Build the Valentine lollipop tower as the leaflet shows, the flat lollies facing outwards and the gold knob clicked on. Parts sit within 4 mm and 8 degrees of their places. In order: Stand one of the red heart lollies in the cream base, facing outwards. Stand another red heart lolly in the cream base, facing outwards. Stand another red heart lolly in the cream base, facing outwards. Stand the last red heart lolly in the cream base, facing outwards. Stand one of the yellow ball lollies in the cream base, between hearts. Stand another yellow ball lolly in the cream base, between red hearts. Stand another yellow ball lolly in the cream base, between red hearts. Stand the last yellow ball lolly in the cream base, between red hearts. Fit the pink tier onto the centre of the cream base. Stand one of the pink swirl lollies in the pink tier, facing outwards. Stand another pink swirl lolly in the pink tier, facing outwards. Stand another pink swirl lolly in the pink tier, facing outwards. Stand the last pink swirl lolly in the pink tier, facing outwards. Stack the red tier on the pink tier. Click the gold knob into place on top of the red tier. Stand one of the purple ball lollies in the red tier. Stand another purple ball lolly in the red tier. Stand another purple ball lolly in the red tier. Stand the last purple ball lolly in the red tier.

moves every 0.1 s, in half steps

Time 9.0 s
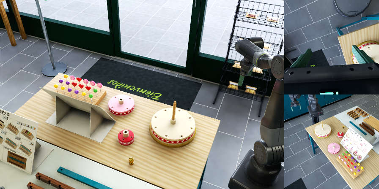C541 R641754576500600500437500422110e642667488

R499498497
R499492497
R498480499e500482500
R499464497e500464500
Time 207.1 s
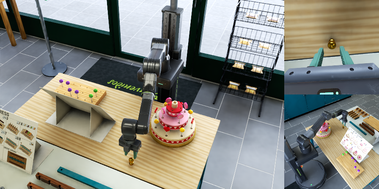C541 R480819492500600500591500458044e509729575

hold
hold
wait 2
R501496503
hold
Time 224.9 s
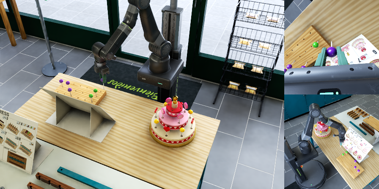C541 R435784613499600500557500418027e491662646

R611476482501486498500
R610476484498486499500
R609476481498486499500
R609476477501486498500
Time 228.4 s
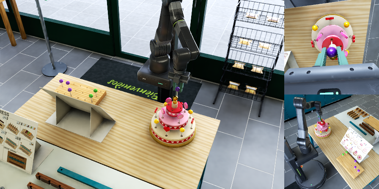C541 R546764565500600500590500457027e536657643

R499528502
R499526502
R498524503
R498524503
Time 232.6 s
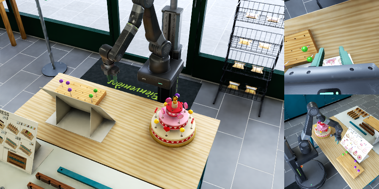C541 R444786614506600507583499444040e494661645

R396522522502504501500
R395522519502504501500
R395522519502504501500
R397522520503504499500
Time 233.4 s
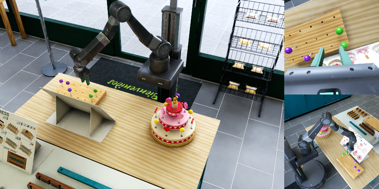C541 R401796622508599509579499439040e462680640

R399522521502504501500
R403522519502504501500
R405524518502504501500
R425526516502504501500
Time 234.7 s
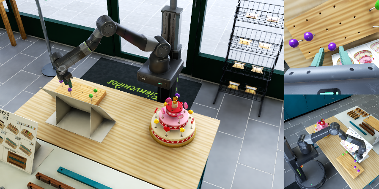C541 R370806628509599511577500436040e442700640

hold
hold
R503510499
R505524499501502498500
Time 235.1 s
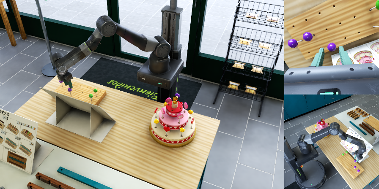C541 R370808628509599511576500436040e442701639

R505534499
R505538499
R504534500
R504528500
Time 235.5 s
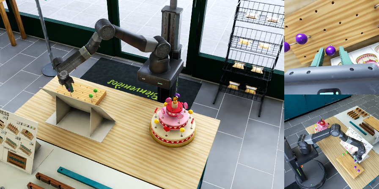C541 R371816627510599511576500435040e440705638

R502514501
hold
hold
R503498502500500500460
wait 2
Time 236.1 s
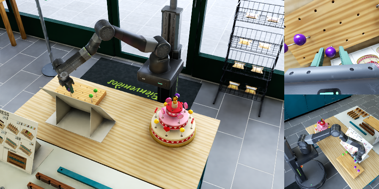C541 R371818628510599511576500435040e439706638

hold
hold
hold
R503494499
R503480499
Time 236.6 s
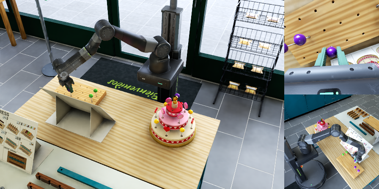C541 R371817628510599511576500435027e439706638

R503464499
R505450499
R513442494
R538452476500498500500
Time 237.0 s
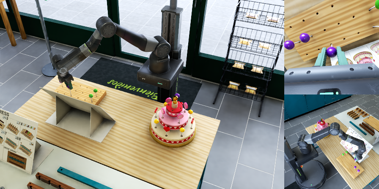C541 R371810627510599511576500435027e443700639

R564464459500496500500
R581470446
R588470443500496500500
R591472442
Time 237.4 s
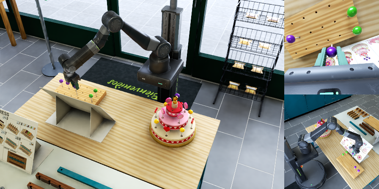C541 R387801616509599512578501437027e454690634

R591472442498496499500
R589470441499496497500
R591470442501496498500
R591472442500496500500
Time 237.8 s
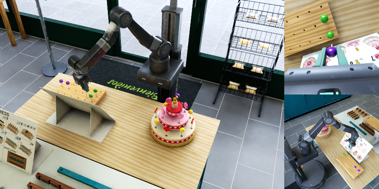C541 R407795603509599512580500439027e467681630

R591472442500496500500
R589472441501496498500
R590472440499494497500
R591472442498494499500
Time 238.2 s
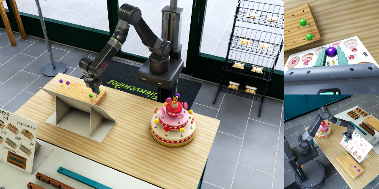C541 R426790590509599513582500442027e480675626

R591470445500496500500
R593470446500496500500
R595472450
R597472455499496497500
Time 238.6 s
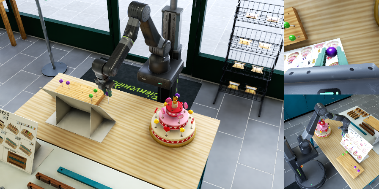C541 R446784578508599513583501445027e493671624

R597472458499496497500
R599472464500496500500
R601472467500496500500
R602472470501496498500
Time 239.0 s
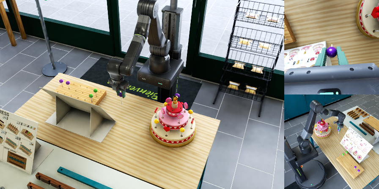C541 R467778569508599513585501448027e505667625

R603472473501496498500
R603472473498496499500
R603472473498494499500
R603472473
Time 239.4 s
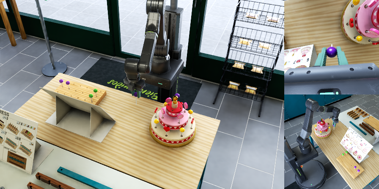C541 R489772563507599514587500451027e515664627

R603472473501496498500
R603472473501496498500
R603472473501496498500
R602472475499496497500
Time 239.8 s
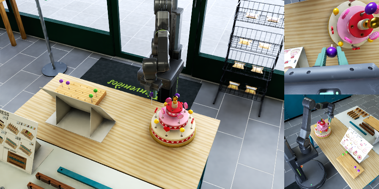C541 R512766556507599515588501453027e524664627

R602472475498496499500
R599474475500496500500
R591478477501496498500
R566490484
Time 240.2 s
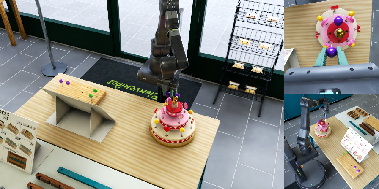C541 R533761550507599515590501456027e532664626

R541502490498498499500
R518504497
R506500501
hold
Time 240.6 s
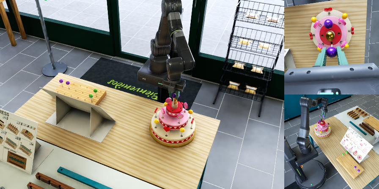C541 R539761548507599515590500457027e535665625

hold
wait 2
R495498504
R494498506
hold
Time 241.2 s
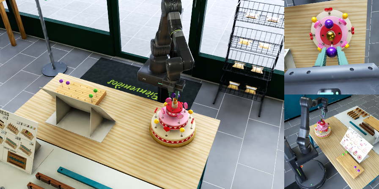C541 R538761549507599515590500457027e535665625

R498498503
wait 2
R499512502
R501526503501500498500
R501530503
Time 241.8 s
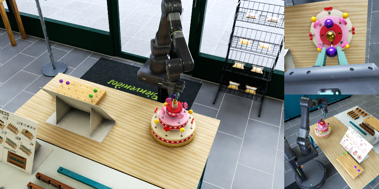C541 R539764549507599515590500457027e535666624

R498528503
R498524503
R500522504
R501524503
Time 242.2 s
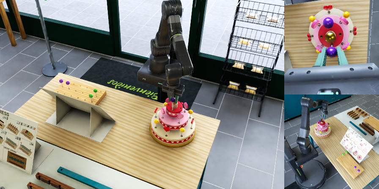C541 R539770549508599515590500457027e535667621

R499524502
R498524503
R498520503
R498512503
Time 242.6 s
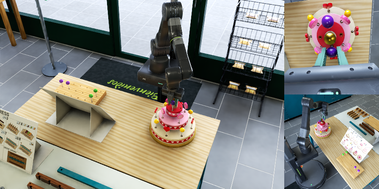C541 R538776549508599515590500457027e536669619

hold
hold
hold
R501498503500500500513
hold
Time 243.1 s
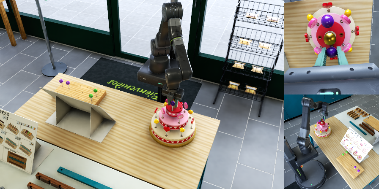C541 R538776549508599515590500457027e536669619

hold
hold
hold
hold
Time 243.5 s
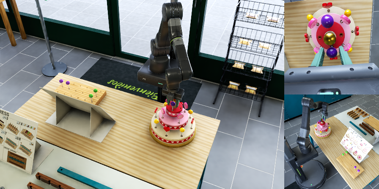C541 R539776549508599515590500457040e536669619

R498488503
R498472503
R494454506
R487442511500496500500
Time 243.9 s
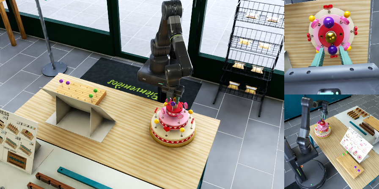C541 R538769549508599515590500457040e535668621

R461452519497494501500
R426476530497492501500
R404500540498488499500
R396512541497488501500
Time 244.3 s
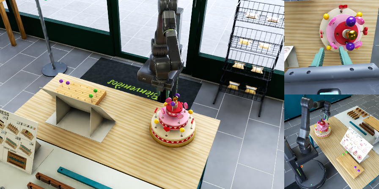C541 R522766556507599514593499464040e529663628

R397518539497488501500
R399518540497488501500
R399520540497488501500
R399520540497488501500
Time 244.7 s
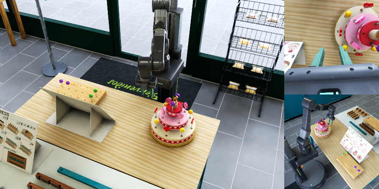C541 R500770564506599512596498473040e521662631

R399520540499488502500
R399520540498488503500
R399520540496488502500
R399520540497488501500
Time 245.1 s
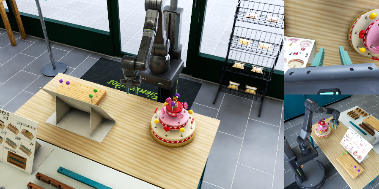C541 R478775572504599511598498482040e512662631

R399520540497488501500
R399520540496490502500
R401520541496490502500
R402520544499488502500
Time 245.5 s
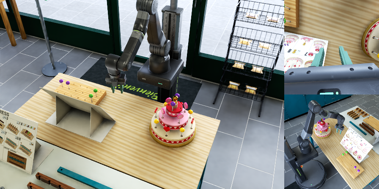C541 R456780581503600509599497490040e502664631

R402520546499488502500
R405520550497488501500
R409520555496488502500
R409520558496488502500
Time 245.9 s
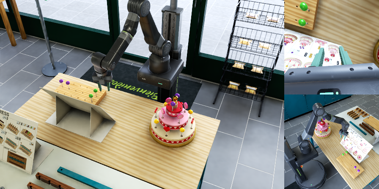C541 R435785592502600507600498499040e491667632

R413520560497488501500
R415520563499488502500
R417520565499488502500
R416520566497488501500
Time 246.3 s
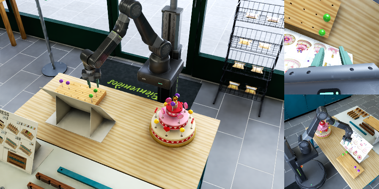C541 R416789605502600506600497509040e479671635

R416520566496490502500
R418520567498490503500
R419518566499488502500
R419518566497488501500
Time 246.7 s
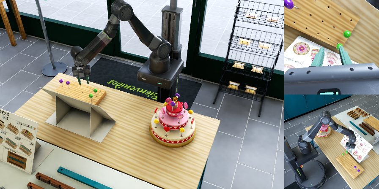C541 R397794620501600504598498517040e467676640

R418520567497488501500
R418520567499488502500
R417520565499488502500
R419518566496488502500
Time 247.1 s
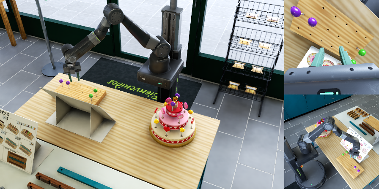C541 R379799634501600502596498526040e454684646

R420520564496488502500
R424522561499490502500
R440526550499492502500
R463528531499494502500
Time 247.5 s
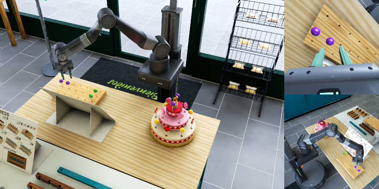C541 R364804646501600500594499533040e442694652

R485520514
R497508505
hold
hold
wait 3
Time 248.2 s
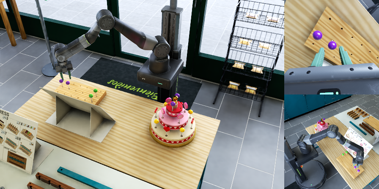C541 R362806647500600500594500534040e440697653

R505498499
hold
R505498499
hold
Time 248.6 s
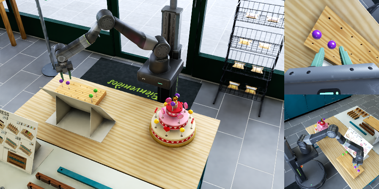C541 R363807646500600500594500534040e440697652

hold
R501510503
R502524504
R502534504
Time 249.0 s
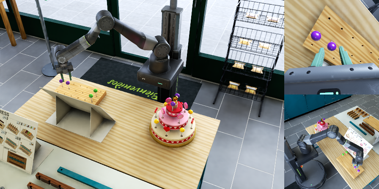C541 R363810647500600500594500534040e439698652

R503538502
R502534501
R502526501
R504514500
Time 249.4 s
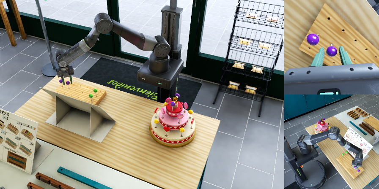C541 R363817647500600500594500534040e437702652

hold
hold
R502498501500500500460
hold
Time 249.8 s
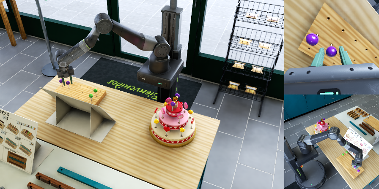C541 R363818647500600500594500534040e437702652

hold
R502496501
hold
hold
R502496501
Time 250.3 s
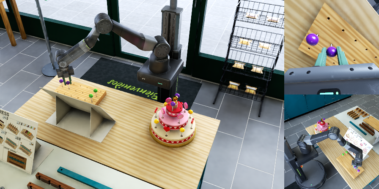C541 R363817647500600500594500534027e436702652

R502482501
R502464501
R502448501
R507442500
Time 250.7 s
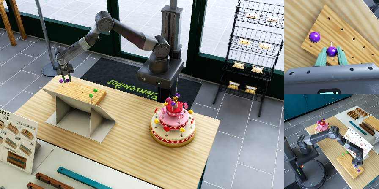C541 R363811647500600500594500534027e439699652

R525438489500496500500
R547440477500492500500
R569450467500490500500
R587462459500488500500
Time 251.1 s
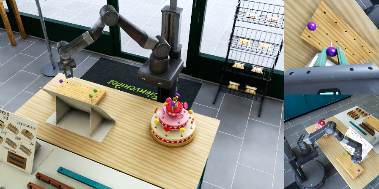C541 R371799642500600500592500538027e448688651

R595470454500488500500
R595474454500488500500
R597476455500488500500
R597476455501488498500
